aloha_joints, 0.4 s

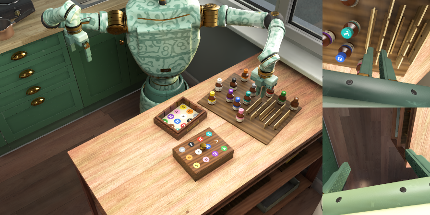R joints 164 78 -114 115 -132 159 -160, 361 -391 330, -1 0 -100, 74 67 0, 110. L joints 115 70 -102 97 128 -107 12, 505 421 126, -1 0 -100, 76 65 -1, 13. Torso joints 223. Base. Camera 1650 -87 1237, -71 2 -71, 7 100 -4
[2.005, 1.215, -1.781, 1.692, 2.240, -1.874, 0.206, 0.12, 2.869, 1.355, -1.987, 2.009, -2.296, 2.783, -2.797, 1.00, 0.223, 0.000, 0.000, 0.000]

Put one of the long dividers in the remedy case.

[2.006, 1.219, -1.781, 1.695, 2.240, -1.874, 0.205, 0.12, 2.872, 1.354, -1.986, 2.012, -2.296, 2.786, -2.796, 1.00, 0.222, -0.006, 0.012, 0.000]
